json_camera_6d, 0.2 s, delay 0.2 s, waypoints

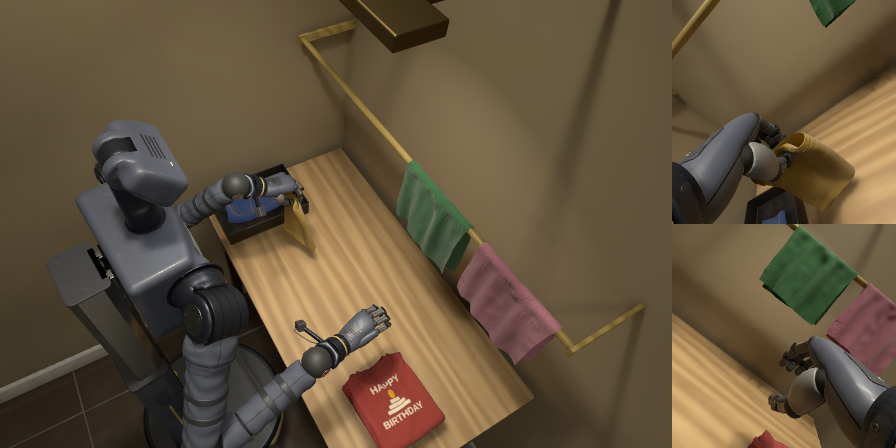R 95 263 1334, 45 12 88, 61 -77 -20, 45, tips 15 17 124, 21 77 125, 4 77 126, -13 77 122, -28 80 110. L -127 -65 1503, 26 44 86, -84 54 -3, 0, tips 16 -42 122, 21 -58 125, 4 -57 124, -13 -54 122, -28 -55 109. Base. Camera 2248, 4 -59 -81
{"right": {"position": [0.095, 0.263, 1.334], "rotation": [-0.653, -0.629, 0.421, 0.609, -0.767, -0.202], "gripper": 0.045, "thumb": [0.015, 0.017, 0.124], "index": [0.021, 0.077, 0.125], "middle": [0.004, 0.077, 0.126], "ring": [-0.013, 0.077, 0.122], "little": [-0.028, 0.080, 0.110]}, "left": {"position": [-0.127, -0.065, 1.503], "rotation": [0.481, 0.717, -0.505, -0.839, 0.544, -0.027], "gripper": 0.000, "thumb": [0.016, -0.042, 0.122], "index": [0.021, -0.058, 0.125], "middle": [0.004, -0.057, 0.124], "ring": [-0.013, -0.054, 0.122], "little": [-0.028, -0.055, 0.109]}, "base": [0.000, 0.000, 0.000]}

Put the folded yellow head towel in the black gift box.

{"right": {"position": [0.095, 0.263, 1.334], "rotation": [-0.654, -0.629, 0.421, 0.609, -0.767, -0.202], "gripper": 0.045, "thumb": [0.015, 0.018, 0.124], "index": [0.021, 0.077, 0.125], "middle": [0.004, 0.077, 0.126], "ring": [-0.013, 0.076, 0.122], "little": [-0.028, 0.080, 0.110]}, "left": {"position": [-0.123, -0.110, 1.518], "rotation": [0.482, 0.714, -0.509, -0.829, 0.559, 0.000], "gripper": 0.000, "thumb": [0.017, -0.052, 0.118], "index": [0.020, -0.050, 0.122], "middle": [0.004, -0.054, 0.123], "ring": [-0.013, -0.053, 0.122], "little": [-0.028, -0.055, 0.109]}, "base": [0.000, 0.000, 0.000]}
